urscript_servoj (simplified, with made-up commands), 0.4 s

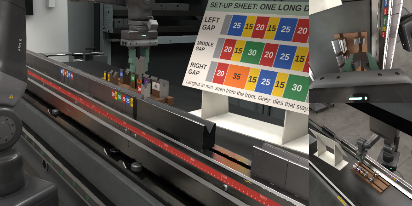R joints 18 19 75 0 85 98, 470 -200 124, 0 0 -100, -90 44 0, 36. Torso joints 349. Base. Camera -598 -863 339, 84 47 -25, 50 -87 3
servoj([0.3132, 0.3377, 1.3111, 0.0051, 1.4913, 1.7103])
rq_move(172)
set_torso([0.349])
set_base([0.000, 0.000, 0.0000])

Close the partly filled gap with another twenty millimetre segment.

servoj([0.3206, 0.3305, 1.3074, 0.0052, 1.5020, 1.7030])
rq_move(255)
set_base([0.000, 0.000, -0.0001])
